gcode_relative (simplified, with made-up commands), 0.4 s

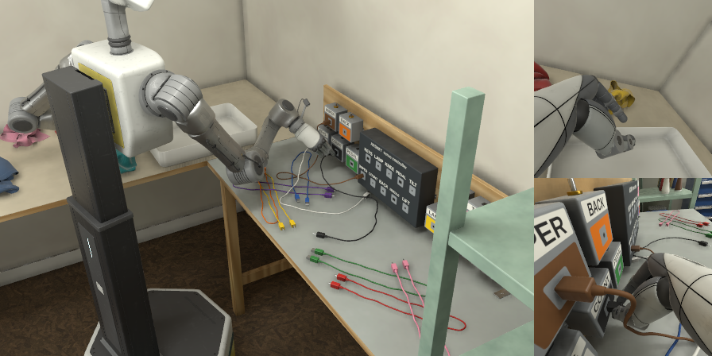R 696 -228 874, 61 -21 -77, -34 -94 0, 0, tips 17 39 134, 18 62 136, 7 48 67, -11 47 60. L 381 420 981, 83 -22 -50, -26 -97 0, 12, tips 15 -30 134, 17 -71 136, 7 -47 80, -11 -44 71. Base. Camera -676 -1547 1916, 54 67 -52, 76 -65 -4

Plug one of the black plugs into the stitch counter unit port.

T1 G91 G1 X1.5 Y-0.4 Z0.2 A0.0 B0.0 C0.0 S8.5
T1 M100 (thumb) -6.1 -47.7 20.1
T1 M100 (index) -8.5 48.5 21.8
T1 M100 (middle) 0.1 -0.8 10.3
T1 M100 (ring) 0.0 -1.5 8.8
